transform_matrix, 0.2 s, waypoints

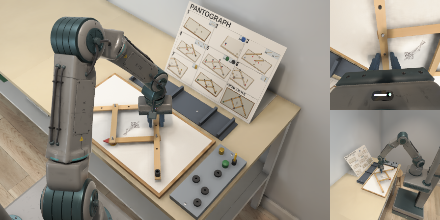R 492 117 839, 0 0 -100, -68 73 0, 29. Camera -96 -452 1853, 49 44 -76, 65 -76 -2
matrix: -0.733 -0.680 -0.002 0.492 -0.680 0.733 -0.001 0.117 0.003 0.001 -1.000 0.839; gripper: 0.029

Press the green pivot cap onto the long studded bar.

matrix: -0.733 -0.680 -0.003 0.493 -0.680 0.733 -0.002 0.117 0.004 0.001 -1.000 0.859
